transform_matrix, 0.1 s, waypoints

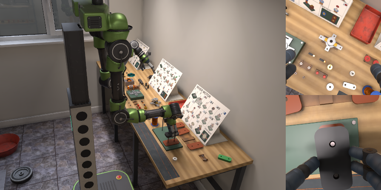R 453 -159 98, 14 -2 -99, -1 -100 2, 41, tips 0 -28 145, 12 30 147, -12 31 146. L 476 367 346, 41 13 -90, 41 -91 6, 108, tips 0 63 145, 12 -62 147, -12 -62 147. Base. Camera -198 -1322 1074, 31 83 -47, 94 -34 3
right matrix: 0.990 -0.006 0.144 0.453 -0.002 -1.000 -0.022 -0.159 0.144 0.022 -0.989 0.098; gripper: 0.041; thumb: 0.000 -0.028 0.145; index: 0.012 0.030 0.147; middle: -0.012 0.031 0.146
left matrix: 0.816 0.409 0.408 0.476 0.394 -0.911 0.125 0.367 0.423 0.059 -0.904 0.346; gripper: 0.108; thumb: 0.000 0.063 0.145; index: 0.012 -0.062 0.147; middle: -0.012 -0.062 0.147
base: 0.000 0.000 0.000

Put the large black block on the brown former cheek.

right matrix: 0.990 -0.006 0.144 0.453 -0.003 -1.000 -0.023 -0.159 0.144 0.022 -0.989 0.082; gripper: 0.026; thumb: 0.000 -0.013 0.140; index: 0.012 0.015 0.143; middle: -0.012 0.021 0.144
left matrix: 0.815 0.410 0.410 0.476 0.394 -0.910 0.127 0.366 0.425 0.058 -0.903 0.345; thumb: 0.000 0.064 0.146
